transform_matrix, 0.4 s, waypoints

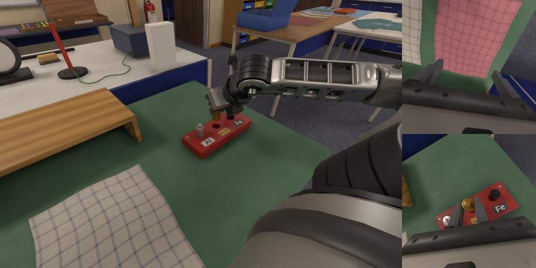R 405 -419 95, 61 -22 -76, -35 -94 0, 24. L 377 282 160, 0 0 -100, 0 100 0, 110. Base. Head -44 41. Camera 101 -59 403, 54 -52 -66, -69 -72 0
right matrix: 0.716 -0.346 0.606 0.405 -0.265 -0.938 -0.222 -0.419 0.646 -0.002 -0.764 0.095; gripper: 0.024
left matrix: -1.000 -0.001 -0.001 0.377 -0.001 1.000 -0.001 0.282 0.001 -0.001 -1.000 0.160; gripper: 0.110
base: 0.000 0.000 0.000
head: -0.767 0.714

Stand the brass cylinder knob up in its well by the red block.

right matrix: 0.717 -0.345 0.605 0.404 -0.263 -0.938 -0.224 -0.419 0.646 0.001 -0.764 0.076; gripper: 0.000
left matrix: -1.000 -0.001 0.000 0.377 -0.001 1.000 -0.001 0.282 0.000 -0.001 -1.000 0.160
head: -0.764 0.713
